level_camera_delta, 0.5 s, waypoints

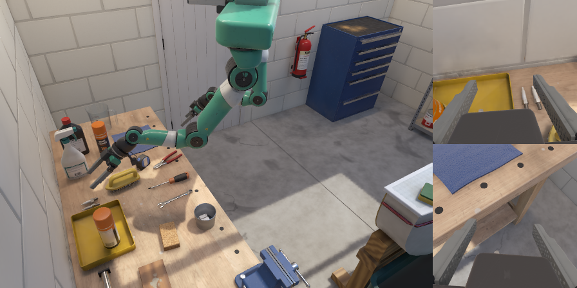R -174 940 1417, -64 75 14, 21 0 98, 80. L -485 833 841, -71 61 -34, -43 0 90, 80. Base. Camera 1038, 0 62 79, 100 0 0

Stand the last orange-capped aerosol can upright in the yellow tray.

R500500501 L500500501 B573384441
